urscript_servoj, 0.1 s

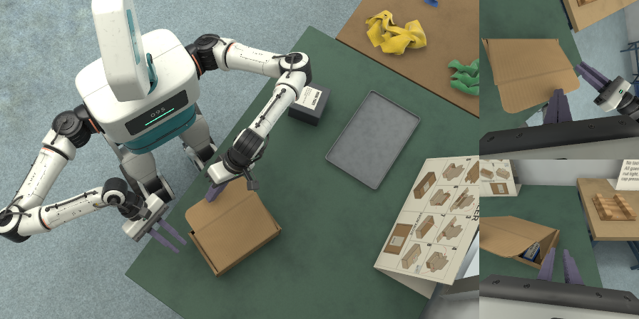R joints 97 58 -77 130 69 -75 61, 497 -153 951, 66 25 -71, 27 -96 -8, 20. L joints 115 30 -86 91 124 -78 66, 446 -2 1024, 2 -50 -86, 2 -86 50, 0. Torso joints 216. Base. Camera 793 -111 2346, -28 17 -94, 54 84 -1
servoj([1.6855, 1.0046, -1.3358, 2.2726, 1.2003, -1.3130, 1.0726]) # right
rq_move(215) # right
servoj([2.0065, 0.5248, -1.5009, 1.5834, 2.1703, -1.3580, 1.1564]) # left
rq_move(255) # left
set_torso([0.216])
set_base([0.000, 0.000, 0.0000])

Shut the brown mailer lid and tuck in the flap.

servoj([1.5750, 1.1246, -1.2865, 2.1059, 1.4796, -1.0156, 0.5525]) # right
rq_move(135) # right
servoj([1.9625, 0.5757, -1.5183, 1.7276, 2.1218, -1.2805, 1.2138]) # left
rq_move(245) # left
